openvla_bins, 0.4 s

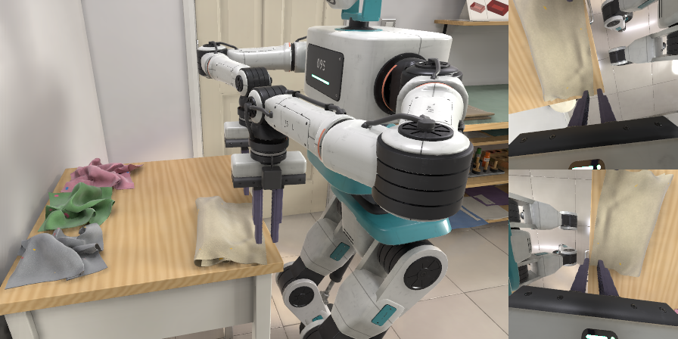R -4 47 907, -1 91 41, -99 5 -12, 20. L 24 128 725, -1 91 41, 99 -5 13, 20. Base. Camera 1270, 0 -91 -41

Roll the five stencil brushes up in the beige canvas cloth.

112 123 118 119 129 126 74 111 119 127 133 127 130 74 128 128 128
